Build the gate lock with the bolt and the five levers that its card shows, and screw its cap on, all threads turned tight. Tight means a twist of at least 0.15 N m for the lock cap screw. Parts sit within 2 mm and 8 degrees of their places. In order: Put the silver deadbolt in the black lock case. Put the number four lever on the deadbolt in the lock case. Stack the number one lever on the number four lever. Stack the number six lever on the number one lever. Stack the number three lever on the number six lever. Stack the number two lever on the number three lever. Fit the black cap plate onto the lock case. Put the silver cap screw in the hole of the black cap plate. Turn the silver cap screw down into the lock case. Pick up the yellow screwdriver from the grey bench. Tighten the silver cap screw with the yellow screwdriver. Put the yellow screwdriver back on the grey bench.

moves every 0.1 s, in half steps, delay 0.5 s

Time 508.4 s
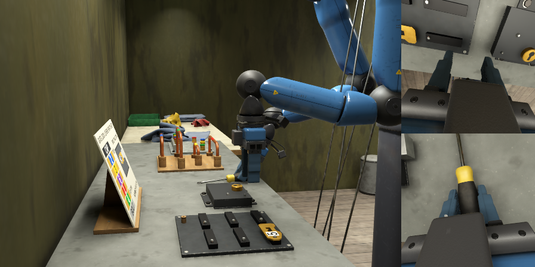C508 R534588574449586489480500598045e639509584 L533567491500600500488499599048e611519475

R500464500500500500505
R500444500
R500430500500500500510
R500428500
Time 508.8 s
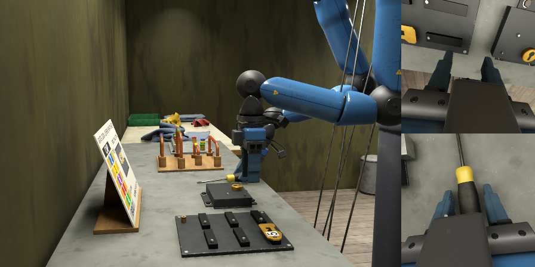C508 R534588574449586489480500598049e639509584 L533567491500600500488499599048e611519475

R500438500
R500456498
R500474500
hold
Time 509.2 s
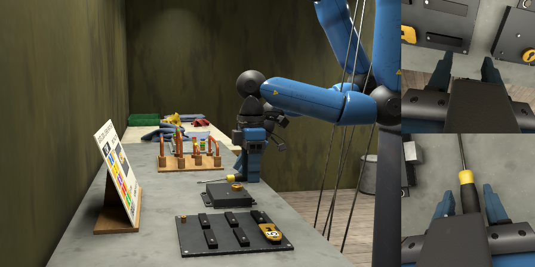C508 R534578574449586489480500598054e642507585 L533567491500600500488499599048e611519475

hold
hold
hold
hold
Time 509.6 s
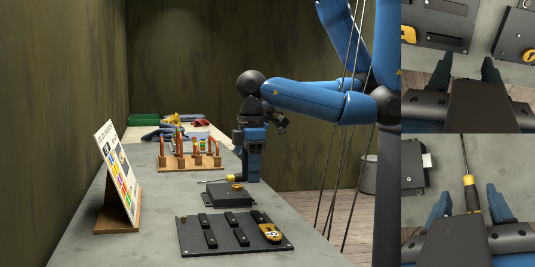C508 R534566573449586489480501598059e643506585 L533567491500600500488499599048e611519475

hold
hold
hold
hold
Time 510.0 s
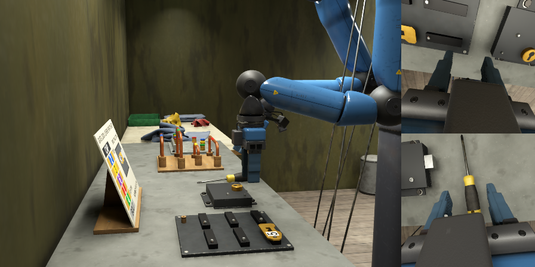C508 R534565574449586489480500598059e643506585 L533567491500600500488499599048e611519475

hold
hold
hold
hold
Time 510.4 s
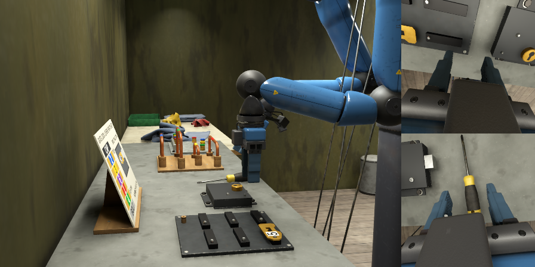C508 R534565574449586489480500598059e643506585 L533567491500600500488499599048e611519475

hold
hold
hold
hold
